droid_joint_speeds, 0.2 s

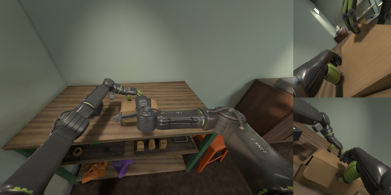R joints 78 17 -86 115 13 -92 88, 513 43 127, 49 10 -87, 87 7 50, 44, tips 14 15 125, 21 73 125, 4 76 125, -13 77 122, -27 79 109. L joints 72 14 -48 34 104 -73 -76, 649 69 61, 9 -35 -93, -14 92 -36, 42, tips 15 -18 125, 20 -76 126, 4 -75 125, -12 -76 121, -27 -78 110. Torso joints 345. Base. Head 0 37. Camera 110 0 508, 79 0 -61, 0 -100 0

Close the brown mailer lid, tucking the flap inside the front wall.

[-0.07, 0.02, -0.21, 0.08, -0.33, -0.01, 0.16, 0.55, 0.004, -0.006, 0.000, 0.002, 0.009, 0.001, 0.000, 0.000, 0.000, 0.000, 0.000, 0.000, 0.000, 0.000, 0.000, -0.03, 0.00, 0.00, 0.00, 0.00, 0.02, -0.03, 0.57, 0.005, 0.003, -0.002, 0.000, 0.000, 0.000, 0.000, 0.000, 0.000, 0.000, 0.000, 0.000, 0.000, 0.000, 0.000, 0.021, 0.000, 0.000, 0.00, 0.00, 0.00]
